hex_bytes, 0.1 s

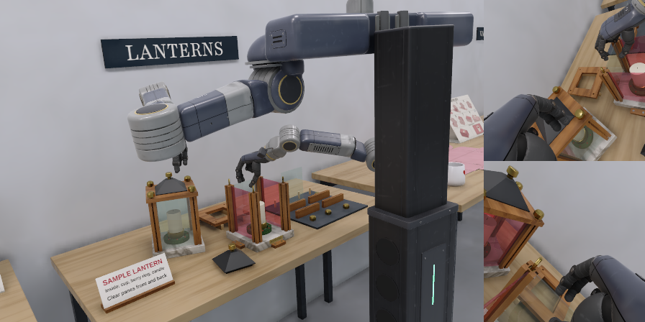R -14 395 1339, -25 95 20, -75 -32 57, 28, tips 16 26 124, 24 70 126, 6 69 126, -10 40 66, -22 39 60. L -203 265 1126, 1 100 0, -3 0 -100, 62, tips 15 -8 125, 24 -85 125, 6 -85 126, -10 -40 66, -21 -39 60. Base. Camera 591, -2 23 97, 100 8 0

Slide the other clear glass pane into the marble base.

7EB81E7AD800800800B238008008008008008008008008008008008008008008008008008008008008005A3800800800800800800800800800800800800800800800800800800
